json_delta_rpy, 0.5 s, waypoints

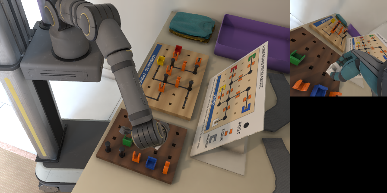R 387 -331 855, 0 0 -100, 55 83 -1, 25, tips 13 20 104, 18 58 105, 3 58 105. Base. Camera 304 -762 1573, 4 65 -76, 100 0 6

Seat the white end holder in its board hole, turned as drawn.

{"arm": {"position": {"x": 4.0, "y": 36.8, "z": 22.9}, "rotation": {"roll": 0.0, "pitch": -0.3, "yaw": -24.9}, "grip": 0.13, "thumb": {"thumb_x": 1.2, "thumb_y": 12.4, "thumb_z": -2.7}, "index": {"index_x": -0.6, "index_y": -7.8, "index_z": -1.8}, "middle": {"middle_x": 0.3, "middle_y": -4.2, "middle_z": -1.3}}, "base": {"forward": -0.1, "left": 0.0, "turn_left": 0.0}}
